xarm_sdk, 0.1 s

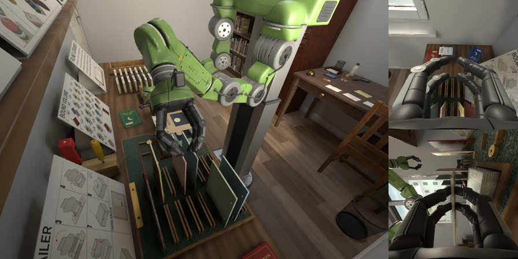R 490 -24 123, 1 100 0, 0 0 -100, 0, tips 19 -7 145, 18 7 145, -18 7 146, -18 -7 146. L 556 482 416, 0 77 -64, 100 0 0, 13, tips 18 15 147, 18 -14 147, -18 -15 146, -18 15 147. Base. Camera 655 717 695, -33 -67 -66, -91 40 5
right.set_servo_cartesian([490.4, -24.0, 123.5, -90.1, -0.1, -0.4])
right.set_gripper_position(0)
right.move_thumb(18.8, -7.2, 145.4)
right.move_index(18.4, 7.3, 145.3)
right.move_middle(-18.4, 7.4, 145.9)
right.move_ring(-18.4, -7.0, 145.8)
left.set_servo_cartesian([555.6, 482.1, 415.6, -179.7, -50.2, 89.5])
left.set_gripper_position(90)
left.move_thumb(18.4, 14.9, 146.9)
left.move_index(18.4, -14.5, 146.7)
left.move_middle(-18.4, -15.0, 146.4)
left.move_ring(-18.4, 15.3, 146.7)
base.move(0.0, 0.0, 0.0)

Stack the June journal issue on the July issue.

right.set_servo_cartesian([490.0, 0.6, 123.8, -90.2, 0.0, 0.1])
right.move_thumb(18.8, 15.6, 132.0)
right.move_index(18.4, -25.0, 124.1)
right.move_middle(-18.4, -25.8, 124.8)
right.move_ring(-18.4, 26.9, 122.8)
left.set_gripper_position(93)
left.move_thumb(18.4, 15.0, 146.9)
left.move_index(18.4, -14.8, 146.8)
left.move_middle(-18.4, -14.6, 146.9)
left.move_ring(-18.4, 15.0, 147.1)
